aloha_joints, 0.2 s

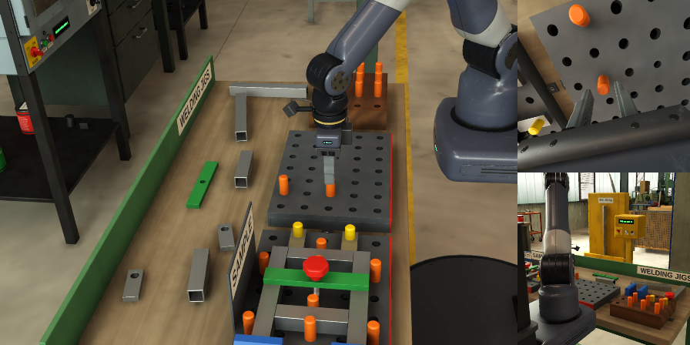R joints -39 40 91 0 49 39, 406 276 93, -1 -1 -100, 0 -100 1, 35. Torso joints 526. Base. Camera 315 1428 842, 17 -82 -54, -98 -17 -6
[-0.675, 0.693, 1.594, -0.003, 0.862, 0.677, 0.32, 0.526, 0.000, 0.000, 0.000]

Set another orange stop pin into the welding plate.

[-0.653, 0.620, 1.607, -0.003, 0.923, 0.656, 0.32, 0.526, 0.000, 0.000, 0.000]
